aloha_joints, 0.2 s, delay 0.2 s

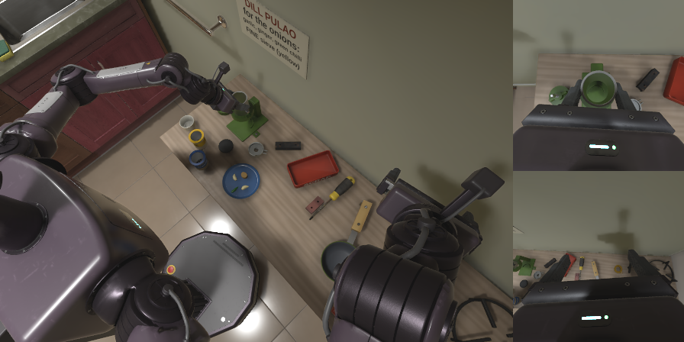R joints 36 109 -5 111 -70 11 -65, 486 -461 481, 71 -2 -71, -3 -100 0, 110. L joints 63 41 -70 97 -58 -39 -70, 611 115 150, 57 -15 -81, -25 -97 0, 57. Torso joints 827. Base. Camera 237 -373 952, 24 32 -92, 62 -78 -11
[1.092, 0.713, -1.213, 1.691, -1.008, -0.675, -1.219, 0.52, 0.629, 1.907, -0.091, 1.934, -1.224, 0.200, -1.138, 1.00, 0.827, 0.000, 0.000, 0.000]

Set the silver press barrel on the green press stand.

[1.059, 0.712, -1.242, 1.672, -0.928, -0.683, -1.269, 0.43, 0.629, 1.907, -0.091, 1.934, -1.224, 0.200, -1.138, 1.00, 0.828, 0.000, 0.000, 0.000]
